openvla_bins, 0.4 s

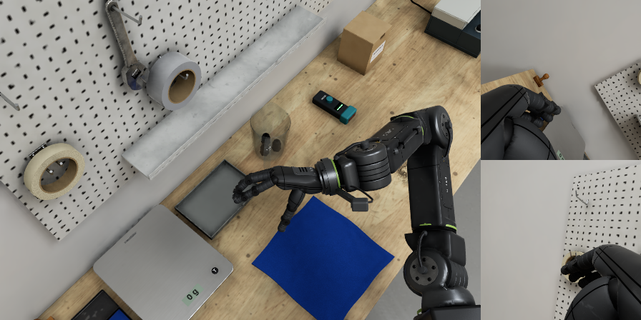R 36 91 795, -62 73 28, -78 -55 -29, 81, tips 13 -10 103, 18 89 104, 3 90 105, -11 90 102, -24 88 86. L -13 548 752, 8 -86 50, 94 -9 -31, 81, tips 13 10 103, 18 -89 104, 3 -89 105, -11 -90 102, -24 -88 86. Camera 1232, -3 -53 -85

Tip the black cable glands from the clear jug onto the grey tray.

95 122 179 156 122 111 255 128 128 128 128 128 128 128 128 128 128 128 128 128 128 128 128 128 128 128 128 128 255 128 128 128 128 128 128 128 128 128 128 128 128 128 128 128
